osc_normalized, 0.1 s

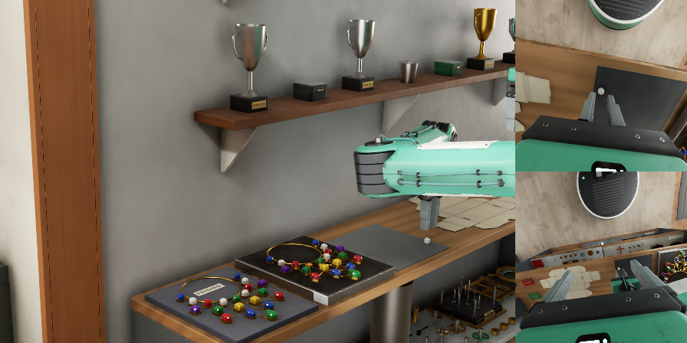R 402 -136 313, 0 0 -100, 0 100 0, 110. L 576 -66 49, 0 0 -100, 0 100 0, 22. Camera -387 1483 671, 68 -68 -27, -71 -71 2

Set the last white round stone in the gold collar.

[0.000, 0.000, 0.000, 0.000, 0.000, 0.000, -1.00, -0.001, 0.001, -0.056, 0.000, 0.000, 0.000, 0.60]
